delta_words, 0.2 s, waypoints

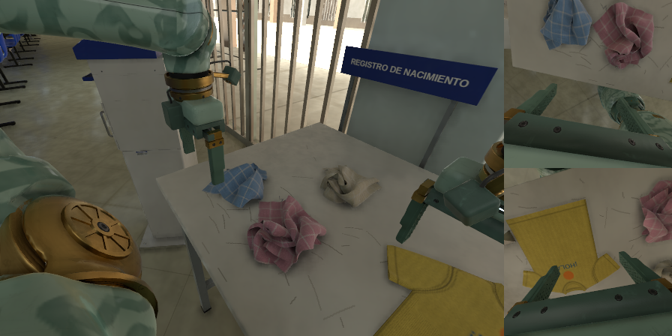R 245 258 163, 0 100 0, -57 0 82, 110. L -91 235 359, 0 100 0, 57 0 -82, 110. Base. Head 55 35. Camera 435, 0 57 82, 100 0 0

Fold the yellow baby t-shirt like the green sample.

R right 1 near 1 tipaway 0 L right 1 near 1 tipaway 0 B502531505
